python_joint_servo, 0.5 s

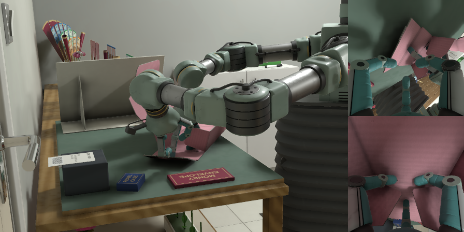R joints 86 -5 -94 73 -123 89 83, 513 146 18, 10 16 -98, -86 51 -1, 70, tips 0 -30 132, 23 13 129, -63 37 149. L joints 68 60 -64 91 -96 95 -33, 495 270 78, -1 -62 -79, 86 -41 31, 44, tips 0 30 133, 26 -15 133, -26 -15 133. Torso joints 242. Base. Camera 90 1405 439, 32 -92 -23, -95 -32 -4
right.servo_j([1.494, -0.085, -1.648, 1.270, -2.150, 1.549, 1.451])
right.gripper.move(0.070)
right.move_thumb(0.000, -0.030, 0.132)
right.move_index(0.023, 0.013, 0.129)
right.move_middle(-0.063, 0.037, 0.149)
left.servo_j([1.179, 1.039, -1.116, 1.581, -1.671, 1.655, -0.578])
left.gripper.move(0.044)
left.move_thumb(0.000, 0.030, 0.133)
left.move_index(0.026, -0.015, 0.133)
left.move_middle(-0.026, -0.015, 0.133)
torso.move(0.242)
base.move(0.000, 0.000, 0.000)

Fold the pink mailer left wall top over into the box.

right.servo_j([1.485, -0.114, -1.674, 1.232, -2.157, 1.557, 1.444])
right.gripper.move(0.075)
right.move_thumb(0.000, -0.030, 0.133)
right.move_index(0.026, 0.015, 0.133)
right.move_middle(-0.065, 0.038, 0.149)
left.servo_j([1.105, 1.049, -1.099, 1.506, -1.598, 1.621, -0.687])
left.move_index(0.025, -0.015, 0.133)
left.move_middle(-0.027, -0.015, 0.133)
